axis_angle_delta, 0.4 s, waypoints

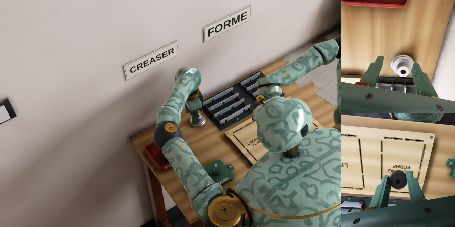R 379 -152 121, -1 0 -100, -30 96 0, 30. L 611 16 76, -1 -2 -100, 98 -18 -1, 54. Base. Camera -413 635 1513, 57 -30 -76, -54 -84 -8

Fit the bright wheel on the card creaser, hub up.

right position: 0.0 0.0 0.0; rotation: 1.00 0.03 0.04 0.1; gripper: 2.1
left position: 1.1 -3.1 -0.3; rotation: -0.38 -0.91 0.15 0.5
base: 0.0 0.0 0.0
